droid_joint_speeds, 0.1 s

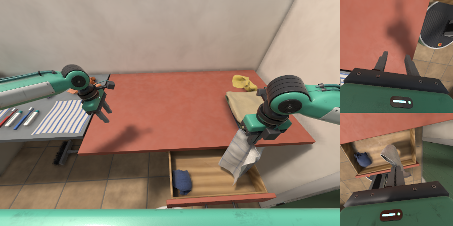R joints 89 69 -85 140 92 -97 68, 377 -286 1027, 0 -6 -100, 4 -100 6, 2. L joints 93 61 -98 112 95 -75 -37, 537 282 975, 2 -18 -98, -100 -6 -1, 46. Torso joints 655. Base. Head 0 48. Camera 133 0 1444, 67 0 -75, 0 -100 0

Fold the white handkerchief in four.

[-0.12, 0.04, -0.06, 0.01, -0.16, 0.08, -0.03, 1.00, 0.00, 0.00, 0.00, 0.00, 0.00, 0.00, 0.00, 0.58, 0.000, 0.000, 0.000, 0.00, 0.00, 0.00]
